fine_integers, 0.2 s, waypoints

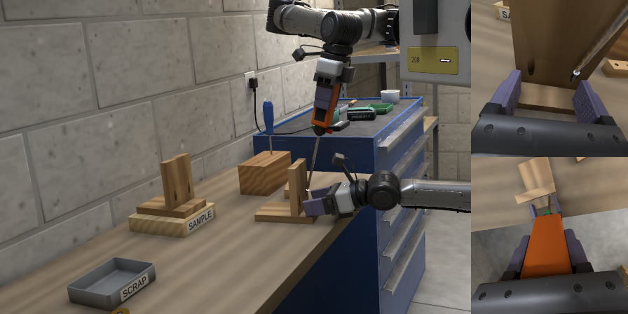R 447 77 285, 20 -16 -97, -73 -68 -4, 42. L 496 74 40, 75 -62 -20, -64 -77 0, 74. Base. Camera 1028 1216 471, -28 -93 -23, -95 31 -10
44723,7697,28477,27932,-12207,3850,4183,49614,7385,4003,20267,-7297,16473,7397,0,0,0

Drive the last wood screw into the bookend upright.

44633,7365,28376,27726,-12159,3850,3203,49532,7328,3810,20309,-7346,16425,7397,2,-2,-1
